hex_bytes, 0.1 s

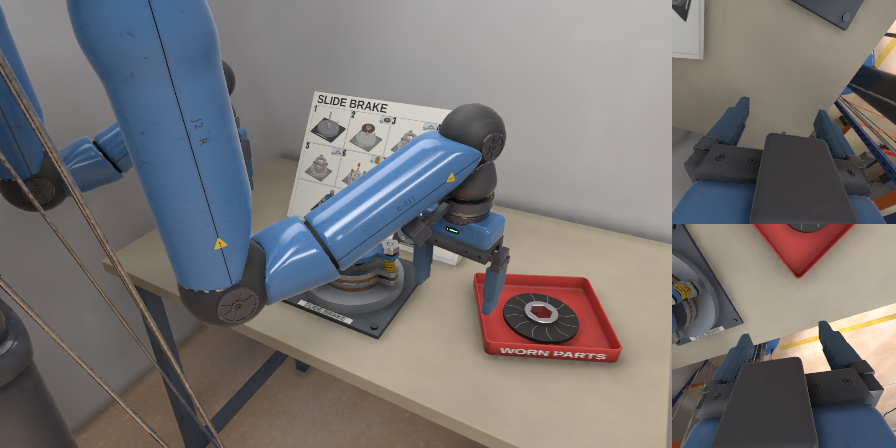R 147 435 533, 0 100 1, 76 1 -65, 94. L -221 434 837, 0 100 0, -34 0 -94, 94. Base. Camera 586, -2 52 85, 100 4 0

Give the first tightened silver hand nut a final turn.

8047FD7FF7FF8097EF001800800800800800800000800800800
